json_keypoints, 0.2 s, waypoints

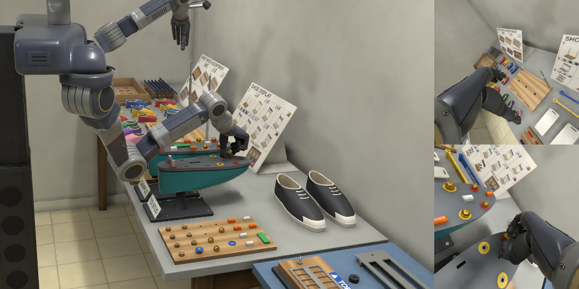R 554 13 154, 4 2 -100, 86 51 4, 11, tips 17 29 106, 18 65 108, 6 44 71, -10 41 62, -21 39 57. L 540 559 429, -1 0 -100, -34 -94 0, 96, tips 15 12 123, 21 -106 124, 4 -106 125, -13 -107 122, -28 -104 102. Base. Camera -43 -1451 753, 33 88 -33, 94 -33 6
{"right": {"points": [548.6, 11.1, 273.4, 540.5, 5.2, 152.9, 566.8, 20.9, 154.2], "thumb": [17.3, 28.8, 106.4], "index": [17.6, 64.8, 108.1], "middle": [6.5, 44.2, 71.4], "ring": [-9.7, 40.6, 62.3], "little": [-21.2, 39.2, 56.5]}, "left": {"points": [540.4, 559.3, 548.6, 519.7, 504.5, 428.9, 559.7, 613.4, 428.3], "thumb": [15.1, 12.0, 123.1], "index": [21.1, -105.7, 124.2], "middle": [4.0, -106.2, 125.3], "ring": [-12.5, -106.9, 121.5], "little": [-28.1, -104.4, 102.2]}, "base": [0.0, 0.0, 0.000]}

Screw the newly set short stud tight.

{"right": {"points": [551.5, 10.0, 273.4, 546.7, 1.8, 152.8, 562.0, 28.1, 154.2], "thumb": [17.5, 29.0, 106.4], "middle": [6.5, 43.7, 73.1], "ring": [-9.7, 40.5, 63.8], "little": [-21.3, 38.8, 58.3]}, "left": {"points": [539.6, 559.2, 548.7, 519.0, 504.3, 429.0, 559.1, 613.1, 428.3]}, "base": [0.4, 0.2, -0.001]}
